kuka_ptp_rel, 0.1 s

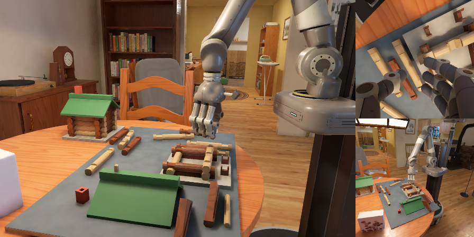R joints 18 13 12 139 -12 32 -59, 403 -34 121, 1 1 -100, 67 74 2, 30, tips 0 -28 176, 30 25 178, 0 25 178, -30 25 178. Torso joints 732. Base. Camera 566 832 404, -6 -96 -27, -100 5 2

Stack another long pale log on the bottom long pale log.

PTP_REL {A1 -1.17, A2 0.01, A3 -1.88, A4 0.05, A5 0.74, A6 -0.21, A7 7.13}
GRIP(29.9)
